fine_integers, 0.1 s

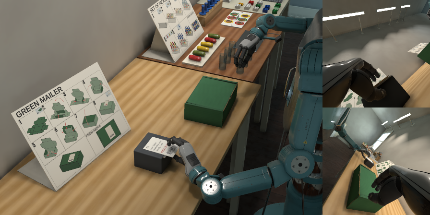R 386 -157 1004, 13 36 -93, 32 87 38, 15, tips 15 32 124, 21 62 126, 4 63 125. L 441 412 927, 80 -44 -42, -37 20 -91, 35, tips 15 -21 125, 21 -72 126, 4 -72 126. Base. Camera -57 1515 1912, 37 -75 -55, -90 -44 0
38640,-15688,100358,5329,29710,5866,1542,1530,3195,12421,2104,6221,12556,416,6254,12544,44149,41165,92699,-11522,19509,-12447,3537,1473,-2128,12475,2112,-7170,12566,401,-7161,12569,0,0,0

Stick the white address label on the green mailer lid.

38675,-15661,100327,5328,29707,5863,1579,1520,3184,12422,2101,6161,12557,435,6284,12543,44144,41182,92704,-11518,19512,-12442,2311,1473,-2928,12475,2112,-6570,12566,401,-6561,12569,2,0,0
